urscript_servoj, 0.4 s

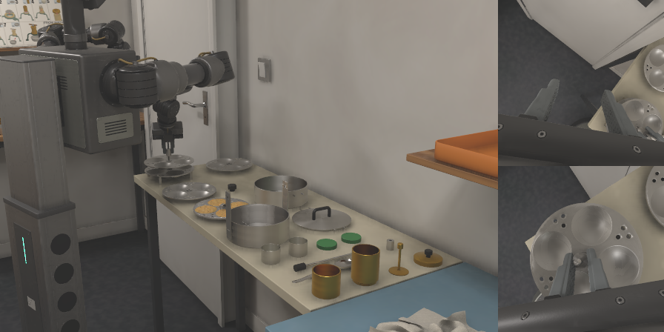R joints 92 -9 -108 93 -53 -20 -44, 482 151 911, 29 37 -88, 80 -60 1, 18. L joints 112 58 -98 117 -84 -8 -24, 540 394 1077, 42 6 -91, 14 -99 0, 60. Torso joints 752. Base. Camera -838 -1536 1455, 69 66 -28, 69 -72 -1
servoj([1.6104, -0.1520, -1.8862, 1.6286, -0.9168, -0.3448, -0.7750]) # right
rq_move(214) # right
servoj([1.9472, 1.0123, -1.7125, 2.0388, -1.4644, -0.1412, -0.4171]) # left
rq_move(116) # left
set_torso([0.752])
set_base([0.000, 0.000, 0.0000])

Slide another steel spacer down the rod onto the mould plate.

servoj([1.5732, -0.1548, -1.9115, 1.6070, -0.8890, -0.3682, -0.8038]) # right
rq_move(158) # right
set_base([0.000, 0.000, -0.0002])
